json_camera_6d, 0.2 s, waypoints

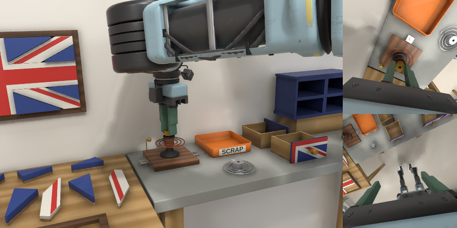R 349 -209 525, 4 97 25, 98 -8 16, 110. L -7 38 781, 4 97 25, 57 19 -80, 24. Camera 317, -4 -97 -25
{"right": {"position": [0.349, -0.209, 0.525], "rotation": [-0.175, -0.239, 0.955, 0.984, -0.077, 0.161], "gripper": 0.110}, "left": {"position": [-0.007, 0.038, 0.781], "rotation": [0.822, -0.171, 0.544, 0.569, 0.186, -0.801], "gripper": 0.024}}

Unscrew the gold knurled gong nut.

{"right": {"position": [0.349, -0.209, 0.525], "rotation": [-0.175, -0.239, 0.955, 0.984, -0.078, 0.161], "gripper": 0.110}, "left": {"position": [-0.007, 0.039, 0.781], "rotation": [0.435, -0.240, 0.868, 0.900, 0.079, -0.429], "gripper": 0.000}}
